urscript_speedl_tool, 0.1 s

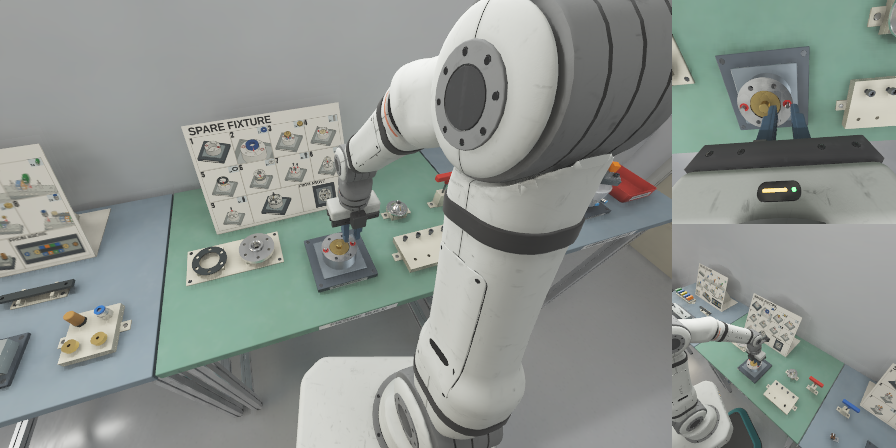R 38 545 430, 0 100 0, 96 0 29, 18. Camera 1489, 0 76 65, 100 0 0

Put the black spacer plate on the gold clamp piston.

speedl(in_tool([0.052, -0.187, -0.056, 0.00, 0.01, -0.09]), a=5)
rq_move(212)
